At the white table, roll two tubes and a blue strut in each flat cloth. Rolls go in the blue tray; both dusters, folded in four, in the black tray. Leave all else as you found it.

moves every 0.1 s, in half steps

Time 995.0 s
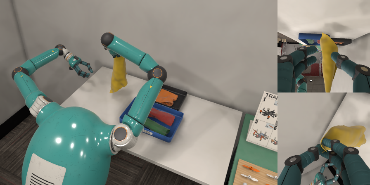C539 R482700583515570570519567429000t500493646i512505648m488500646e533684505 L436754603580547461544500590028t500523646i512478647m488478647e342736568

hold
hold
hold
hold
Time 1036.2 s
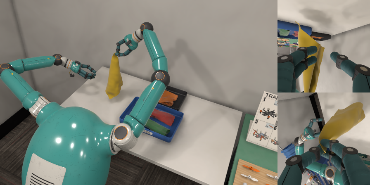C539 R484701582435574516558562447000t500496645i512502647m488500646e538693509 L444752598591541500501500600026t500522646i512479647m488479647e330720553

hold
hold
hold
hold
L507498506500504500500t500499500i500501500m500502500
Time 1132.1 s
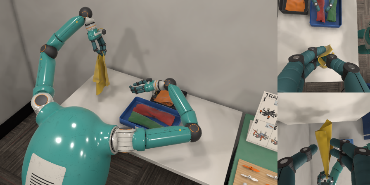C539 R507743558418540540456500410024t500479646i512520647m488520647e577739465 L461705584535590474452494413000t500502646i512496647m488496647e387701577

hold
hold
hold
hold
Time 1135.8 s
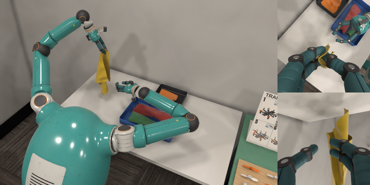C539 R488750572443532576420501440022t500480645i512519647m488519647e575732475 L464705589544590501515494401000t500503646i512496648m488498646e378696573

R486506513501512502500e493532525 L503502505500482500500
R486504513501510502500e493530523 L503500505500484500500
R487502511502508501500 L501498502500488500500
R489504509500508500500 L501502502500490500500
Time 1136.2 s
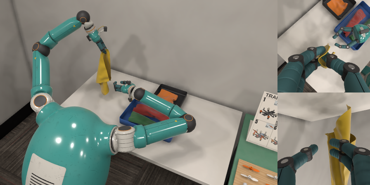C539 R485751575448531580416500446022t500480645i512519647m488519647e573739481 L464705590544590506526494404000t500503646i512495648m488498646e378695573

R494502507
hold
hold
L500498500498498499500
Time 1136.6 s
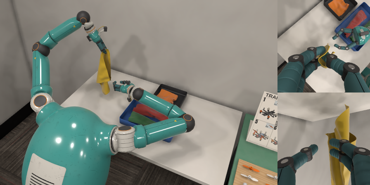C539 R485752575450531581415500447022t500480645i512519647m488519647e573741482 L464705590544590507527494404000t500503646i512495648m488498646e378695573

hold
L500500500500500500500
hold
hold
hold
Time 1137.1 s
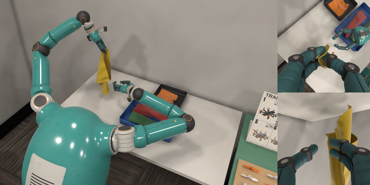C539 R485752575450531581415500447022t500480645i512519647m488519647e573741482 L464705590544590506527494404000t500503646i512495648m488498646e378695573

hold
hold
hold
hold
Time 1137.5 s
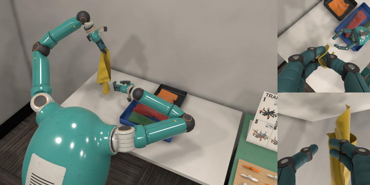C539 R485752575450531581415500447022t500480645i512519647m488519647e573741482 L464705590544590506527494404000t500503646i512495648m488498646e378695573

hold
hold
hold
hold
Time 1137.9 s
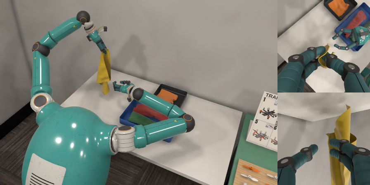C539 R485752575450531581415500447022t500480645i512519647m488519647e573740482 L464705590544590506527494404000t500503646i512495648m488498646e378695573

hold
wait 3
R498500506502496501500
R498500514502494501500
R496502520500492500500
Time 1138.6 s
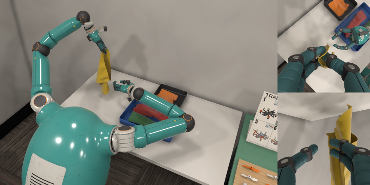C539 R484751577448530580416500445022t500480645i512519647m488519647e573740483 L464705590544590506527494404000t500503646i512495648m488498646e378695573

R494502521500490500500
R492500523500488500500
R492500523502488501500
R491502524502488501500
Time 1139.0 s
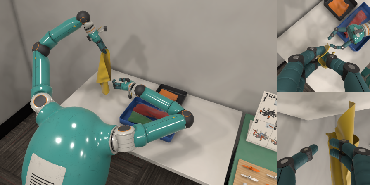C539 R483752581441530575421500438022t500480645i512519647m488519647e571737486 L464705590544590506527494404000t500503646i512495648m488498646e378695573

R489502524500488500500
R485502523499486502500
R485500525499486502500
R487500525502488501500e482464526
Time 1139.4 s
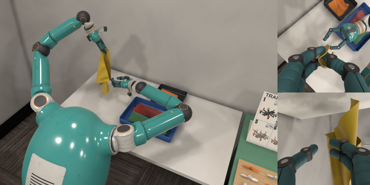C539 R480752587434529569428500431022t500480645i512519647m488519647e568729491 L464705590544590506527494404000t500503646i512495648m488498646e378695573

R485500525502488499500e484496527
R481502522501488498500e486528527
R480502519498488499500e486544527
R481500517499490502500e484532527
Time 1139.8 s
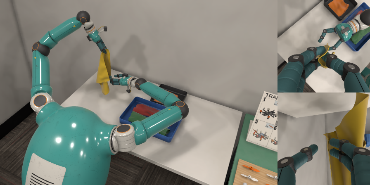C539 R476752591428529563434500425022t500480645i512519647m488519647e565733497 L464705590544590506527494404000t500503646i512495648m488498646e378695573

R481502517e485514523
R481500515e486500519
R484500512
R487500511
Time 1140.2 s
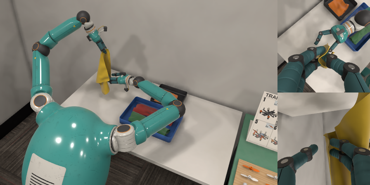C539 R472752595427528562436500423022t500480645i512519647m488519647e562734501 L464705590544590506527494404000t500503646i512495648m488498646e378695573

R488502511
R492500506
hold
hold
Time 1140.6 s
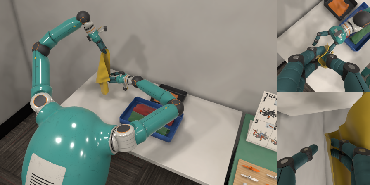C539 R470752596427528562436500424022t500480645i512519647m488519647e561734503 L464705590544590506527494404000t500503646i512495648m488498646e378695573

hold
hold
hold
hold
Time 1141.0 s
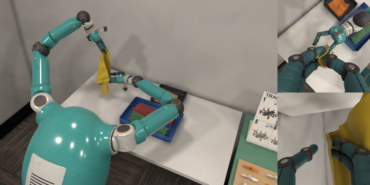C539 R470752596427528562436500424022t500480645i512519647m488519647e561734503 L464705590544590506527494404000t500503646i512495648m488498646e378695573

hold
hold
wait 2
R498500499t500505500i500495500m500494500
hold
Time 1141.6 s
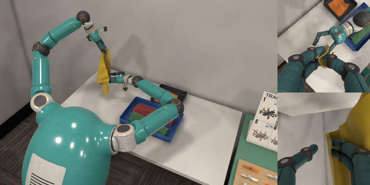C539 R470752596427528562436500424021t500481646i512519647m488518647e561734503 L464705590544590506527494404000t500503646i512495648m488498646e378695573

R497500497t500505500i500494500m500494500
Rt500505500i500494500m500494500
R497500497t500505500i500494500m500494500
Rt500505500i500494500m500494500
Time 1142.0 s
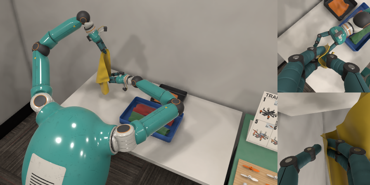C539 R470752596427529562436500424007t500487646i512511647m488511647e561733503 L464705590544590506527494404000t500503646i512495648m488498646e378695573

R497500497t500505500i500494500m500494500
Rt500505500i500494500m500494500
Rt500505500i500494500m500494500
Rt500505500i500494499m500494499
